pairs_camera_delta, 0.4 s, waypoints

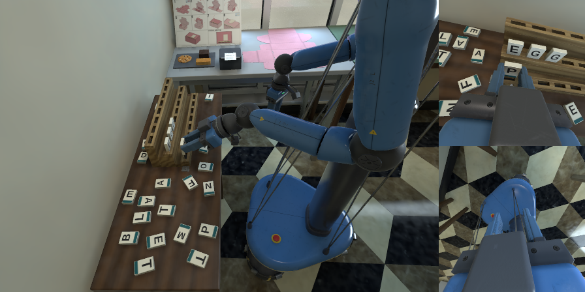R 241 -158 1064, -2 67 74, 67 -54 51, 44. L -105 -7 772, -84 36 41, 2 -74 68, 31. Base. Camera 1489, -5 -68 -73

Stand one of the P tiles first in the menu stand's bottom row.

R: position x=+0 y=+0 z=+0 | L: position x=+1 y=+6 z=+4 rotation rx=-0.1 ry=+0.1 rz=+0.0 grip=-15 | base forward=+0 left=+0 turn_left=+0.0
